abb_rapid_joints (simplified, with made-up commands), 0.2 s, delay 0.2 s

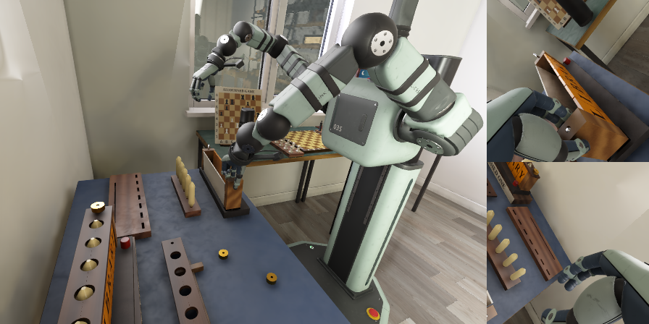R joints 170 61 27 109 56 -19 -62, 473 -349 299, 0 1 -100, 96 27 0, 33, tips 13 16 105, 20 62 106, 6 62 105, -8 33 56. L joints 128 -11 14 93 -34 -19 -59, 462 -59 112, 1 -1 -100, 2 100 -1, 18, tips 13 -25 105, 18 -56 106, 4 -56 107, -8 -34 56. Torso joints 581. Base. Camera 729 503 463, -42 -81 -41, -90 42 10
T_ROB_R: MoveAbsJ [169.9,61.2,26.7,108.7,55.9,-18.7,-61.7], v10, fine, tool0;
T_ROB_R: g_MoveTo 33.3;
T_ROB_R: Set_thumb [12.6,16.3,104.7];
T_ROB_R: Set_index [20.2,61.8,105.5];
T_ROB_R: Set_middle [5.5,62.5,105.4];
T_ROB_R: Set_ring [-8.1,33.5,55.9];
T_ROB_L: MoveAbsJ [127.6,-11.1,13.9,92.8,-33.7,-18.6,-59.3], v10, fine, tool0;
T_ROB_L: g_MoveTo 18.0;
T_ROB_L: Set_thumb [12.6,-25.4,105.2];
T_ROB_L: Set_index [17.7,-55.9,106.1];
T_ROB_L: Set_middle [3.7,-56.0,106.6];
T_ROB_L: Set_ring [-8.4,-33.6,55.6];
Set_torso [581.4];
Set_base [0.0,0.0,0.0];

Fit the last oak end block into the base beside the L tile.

T_ROB_R: g_MoveTo 33.1;
T_ROB_R: Set_thumb [12.8,15.9,104.3];
T_ROB_R: Set_index [19.7,62.0,105.5];
T_ROB_R: Set_middle [5.1,62.5,105.3];
T_ROB_R: Set_ring [-8.1,33.5,56.2];
T_ROB_L: MoveAbsJ [126.9,-11.2,13.7,92.6,-33.7,-18.3,-59.5], v20, fine, tool0;
T_ROB_L: g_MoveTo 3.5;
T_ROB_L: Set_thumb [12.5,-33.6,103.2];
T_ROB_L: Set_index [17.4,-52.0,105.2];
T_ROB_L: Set_middle [3.8,-53.2,105.5];
T_ROB_L: Set_ring [-8.4,-33.4,55.8];
Set_base [0.1,-0.2,0.0];
